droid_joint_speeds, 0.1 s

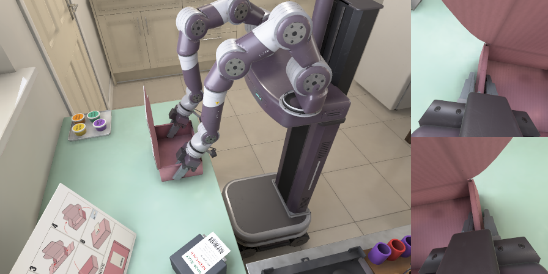R joints -17 58 28 100 14 -39 3, 468 -101 26, 55 0 -84, 0 -100 0, 22. L joints -10 30 80 62 12 -26 -3, 470 138 28, 57 -1 -82, -1 -100 0, 24. Torso joints 758. Base. Camera 475 818 833, -13 -72 -68, -98 20 -3

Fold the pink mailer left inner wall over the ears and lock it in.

[0.04, -0.09, -0.01, 0.06, -0.02, 0.03, -0.02, 0.70, -0.02, -0.08, 0.00, 0.06, 0.04, 0.01, -0.01, 0.69, 0.001, 0.000, 0.000, 0.00]
